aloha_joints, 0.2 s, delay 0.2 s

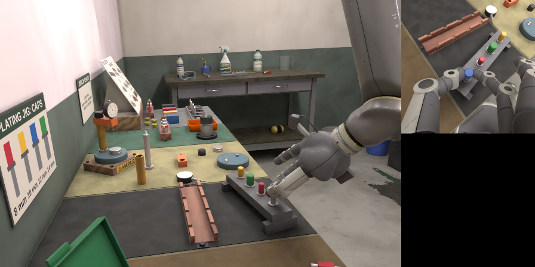R joints -7 54 12 141 71 -73 112, 472 -28 97, 55 -45 -70, -59 -81 6, 11, tips 0 -17 175, 30 95 176, 0 17 177, -30 94 177. Torso joints 944. Camera 687 592 425, -7 -95 -30, -100 9 -4
[-0.121, 0.939, 0.207, 2.464, 1.237, -1.275, 1.960, 0.07, 0.000, -0.017, 0.175, 0.030, 0.095, 0.176, 0.000, 0.017, 0.177, -0.030, 0.094, 0.177, 0.944]

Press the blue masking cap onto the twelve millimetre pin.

[-0.126, 0.971, 0.200, 2.448, 1.229, -1.287, 1.978, 0.00, 0.000, 0.007, 0.162, 0.030, 0.095, 0.176, 0.000, -0.021, 0.156, -0.030, 0.094, 0.177, 0.944]
